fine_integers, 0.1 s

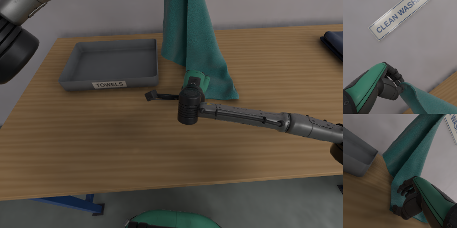R 562 -19 27, 45 -6 -89, 88 -13 45, 35, tips 15 22 124, 21 72 126, 4 72 125, -13 72 122, -28 75 109. L 704 26 374, 58 -1 -82, -82 1 -58, 1, tips 15 -41 122, 21 -58 125, 4 -57 125, -12 -52 121, -27 -54 109. Base. Head 5 45. Camera 150 7 450, 58 6 -81, 9 -100 -1
56234,-1925,2741,20858,18052,4322,3476,1524,2196,12399,2111,7191,12576,402,7154,12518,-1271,7204,12194,-2787,7468,10921,70397,2605,37439,-18626,18813,-6015,107,1456,-4113,12211,2107,-5760,12492,378,-5681,12465,-1244,-5220,12146,-2713,-5426,10903,0,0,0,876,7869

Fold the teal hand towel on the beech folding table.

55347,-1906,2597,20875,18067,4266,3883,1481,1828,12450,2109,7179,12496,399,7154,12471,-1274,7261,12197,-2778,7529,10921,70398,2593,37457,-18626,18810,-6016,0,1682,-4867,11942,2014,-5087,12268,398,-5392,12338,-1245,-5214,12147,-2703,-5424,10904,-2,24,-3,890,7843
